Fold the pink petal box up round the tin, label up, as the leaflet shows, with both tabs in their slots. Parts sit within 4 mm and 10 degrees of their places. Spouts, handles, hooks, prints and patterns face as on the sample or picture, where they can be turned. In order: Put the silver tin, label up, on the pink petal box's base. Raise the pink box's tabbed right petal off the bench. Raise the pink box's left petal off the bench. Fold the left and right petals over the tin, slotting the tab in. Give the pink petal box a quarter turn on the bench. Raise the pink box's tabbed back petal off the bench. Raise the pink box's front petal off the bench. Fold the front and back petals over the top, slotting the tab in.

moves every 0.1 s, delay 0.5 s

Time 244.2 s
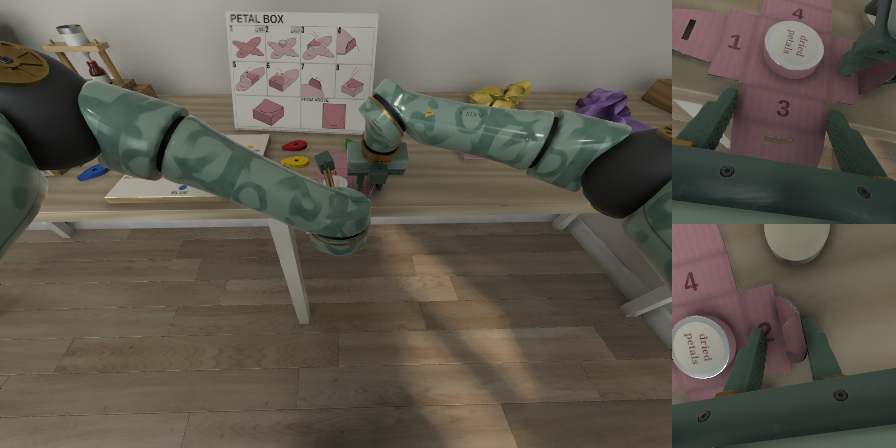C548 R518590365501593536600498502034e579535305 L501591348499564577600500501084e438518303 E499548

R501501499
R500501499
hold
hold
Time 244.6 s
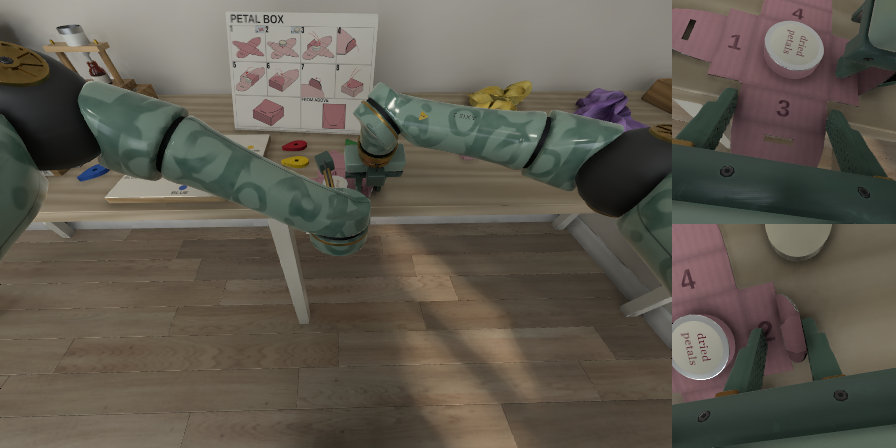C548 R518590365503593537600496502034e578535305 L501591348499564577600500501084e438518303 E499548

R500501499500500498500
R500502499500500495500
R500501499500500494500
R499500499
R499497499500500502500
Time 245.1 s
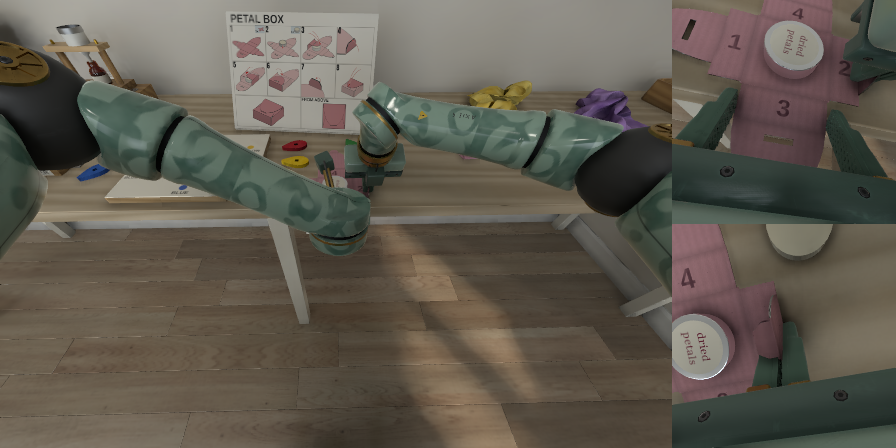C548 R518590365503593536600496502001e578535305 L500591348499564577600500501084e438518303 E499548

R498492499500500507500
R497488499500500510500
R494487499500500511500
R492488499500500511500
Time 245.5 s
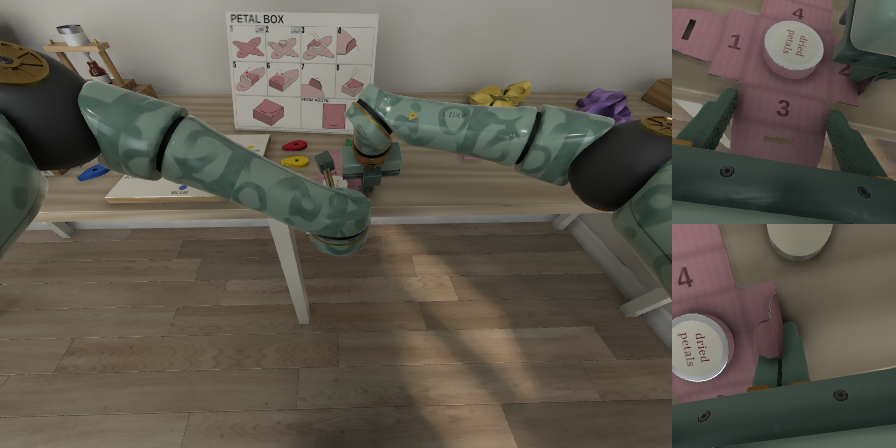C548 R518590365509593536599489502001e575533306 L501591348499564577600500501084e438518303 E499548

R491490499500500511500
R492494499500500510500
R494496499500500508500
R496498499500500505500
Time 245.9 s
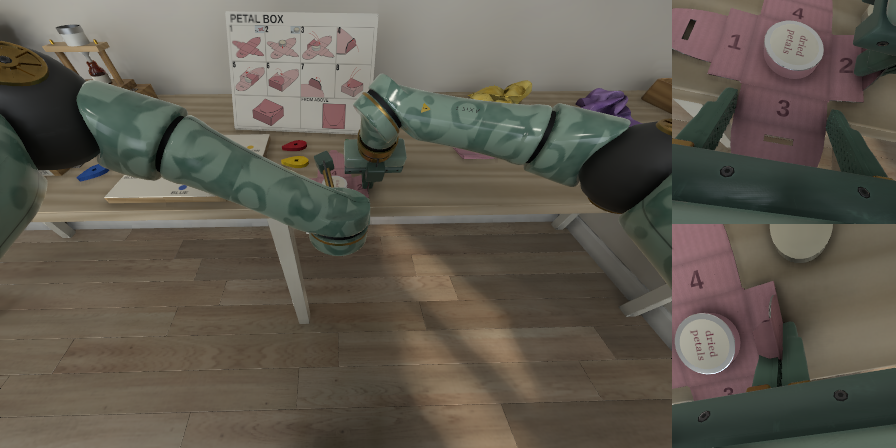C548 R517587365500593536600499502001e578534305 L500591348499564577600500501084e438518303 E499548

hold
R499500500500501501500
hold
hold
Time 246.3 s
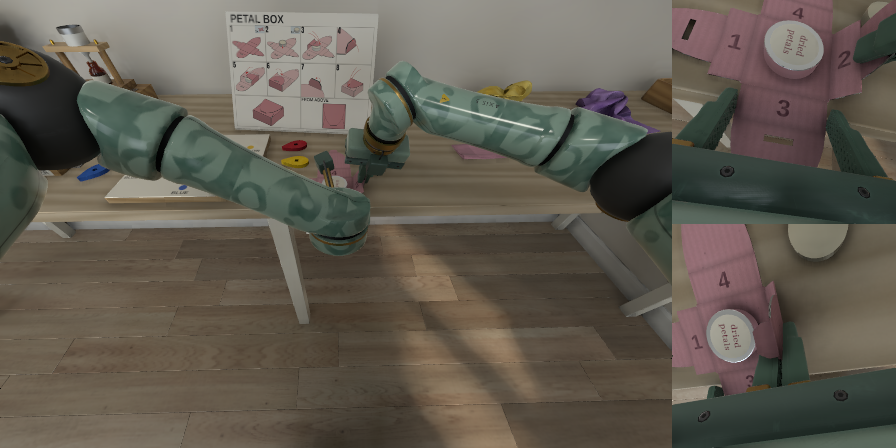C548 R514583364486592536599514502001e582536304 L500591348499564577600500501084e438518303 E499548

R500501500500500500500
R500501500500500500519
R501501500500500501500
R502501499500500502500
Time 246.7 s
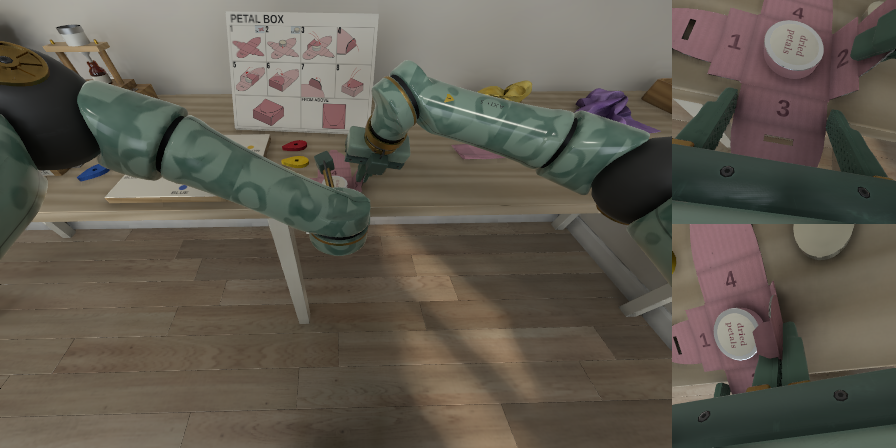C548 R513583364483592536599517502001e583537304 L500591348499564577600500501084e438518303 E499548

R504499499501500504500
R506499498502501506500
R509501496503501508500
R509501494504501509500
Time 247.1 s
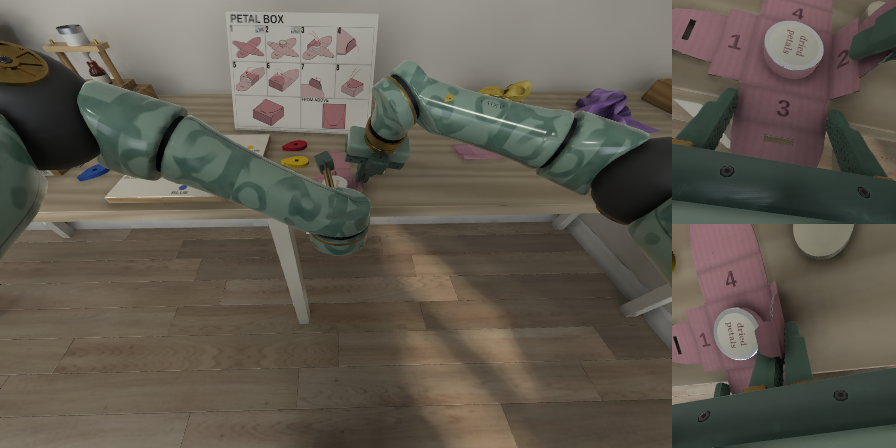C548 R513583364483592535598517502019e583537304 L501591348499564577600500501084e438518303 E499548

R507500492504502508500
R505499490504502505500
R503499486504501503500
R503498484
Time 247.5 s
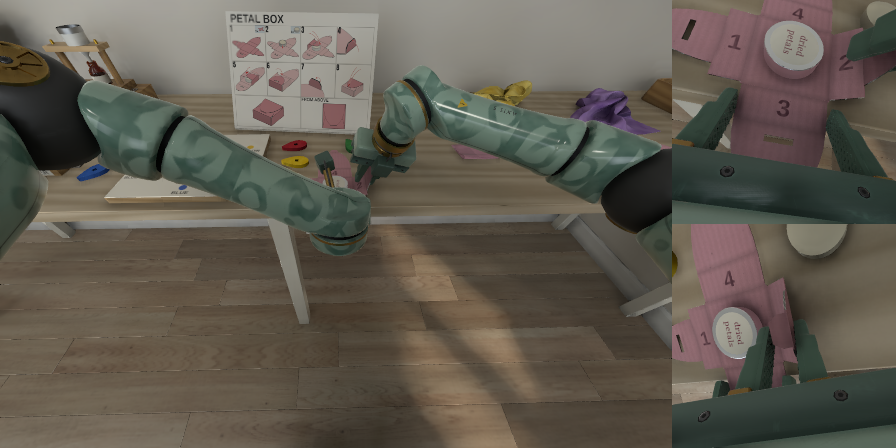C548 R515583364477590537597524502020e587539302 L501591348499564577600500501084e438518303 E499548

R504497484502501500500
R508494486502501500500
R513490488503501500500
R512490491
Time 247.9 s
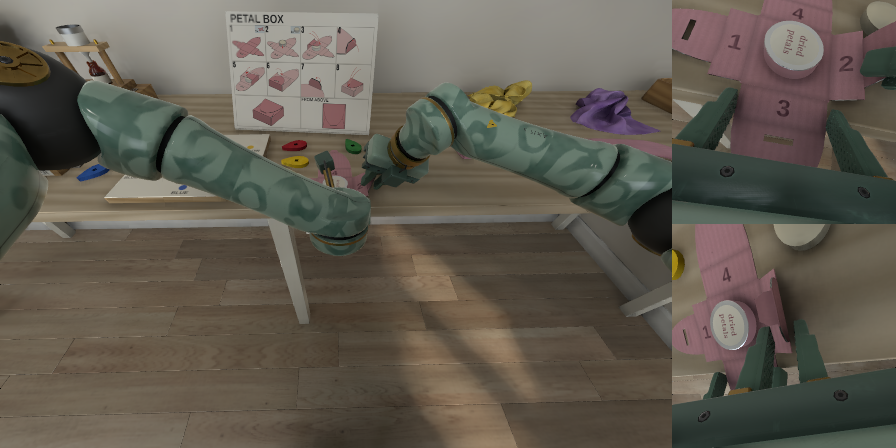C548 R518584360469585543594533502020e596544298 L501591348499564577600500501084e438518303 E499548

R506495495501500500500
R501499499
hold
hold
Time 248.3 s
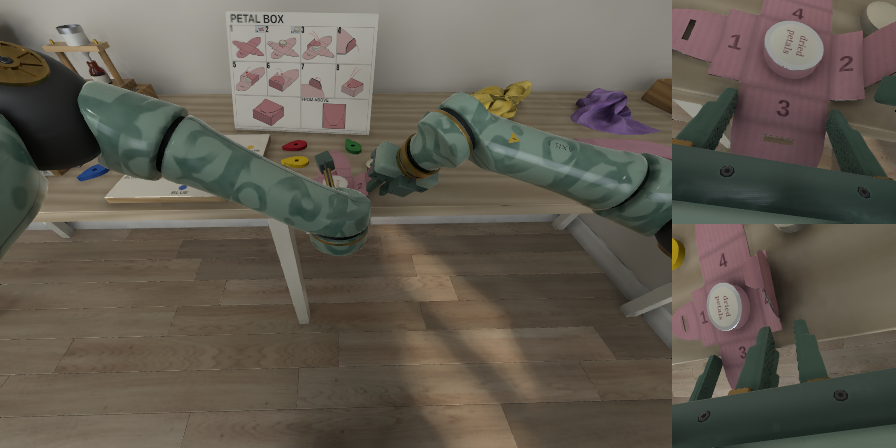C548 R521582354469583546594534502020e601545295 L501591348499564577600500501084e438518303 E499548

R500499499500500500540 L500499500500500500516
R500499499500500500540
R500499500500500500540
R500500500500500500539
